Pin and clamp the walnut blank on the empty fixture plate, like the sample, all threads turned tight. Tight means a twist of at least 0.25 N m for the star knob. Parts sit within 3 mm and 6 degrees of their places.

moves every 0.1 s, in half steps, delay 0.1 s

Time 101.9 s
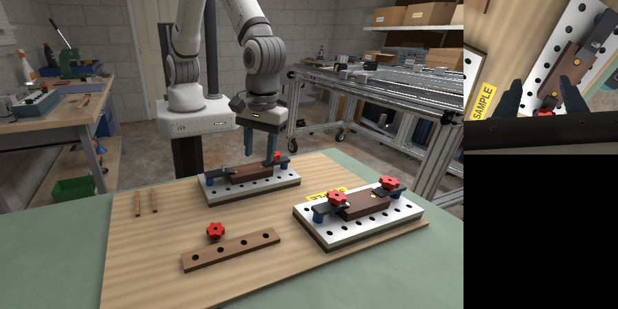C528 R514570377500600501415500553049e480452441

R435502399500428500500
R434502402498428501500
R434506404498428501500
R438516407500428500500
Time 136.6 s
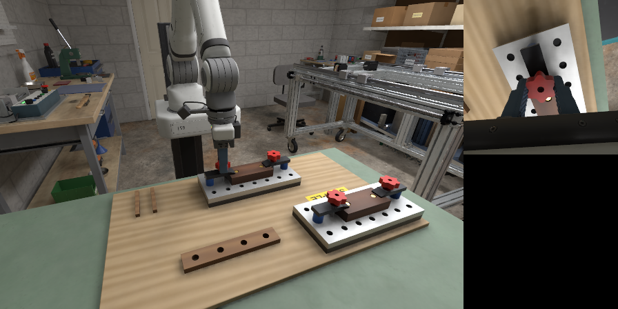C528 R493580384500600500487500599033e471450440

hold
hold
R499494498500500500524
R499472498
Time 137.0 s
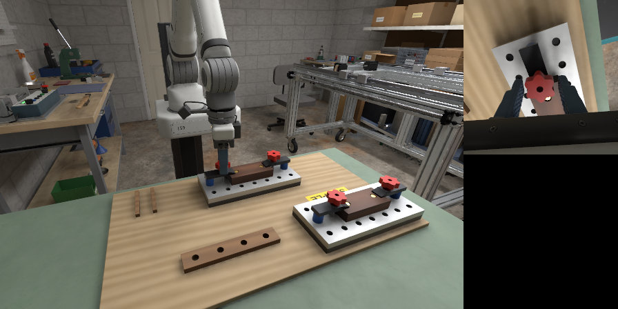C528 R493580385500600500488500599045e471450440

R500446500
R497416508
R493398520
R483400544
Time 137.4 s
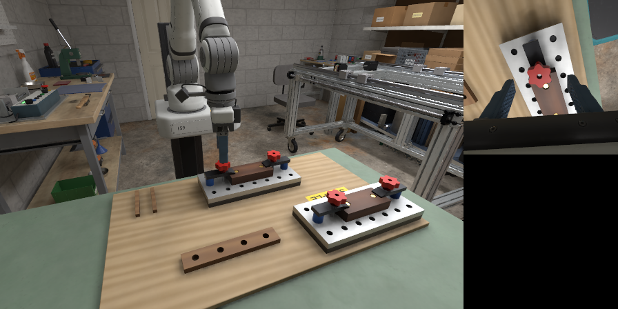C528 R493567385500600500488500599069e468445446

R475418565
R471448571
R476476562
R487494536
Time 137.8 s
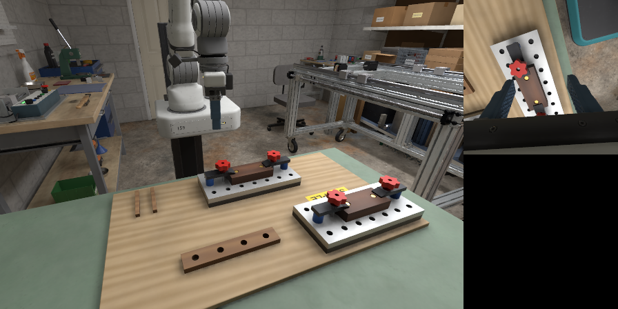C528 R488553398500600499488501599069e461437464

R495498513
hold
hold
hold
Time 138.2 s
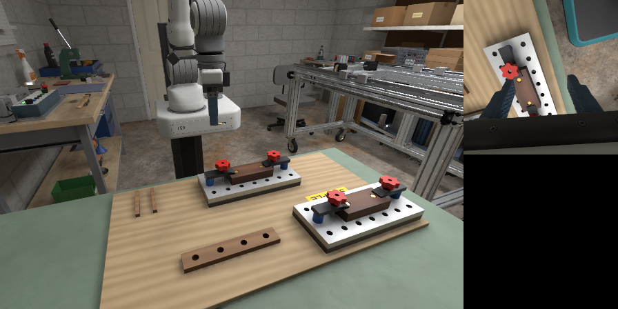C528 R486552401500600500488500599069e460435468

hold
hold
hold
hold
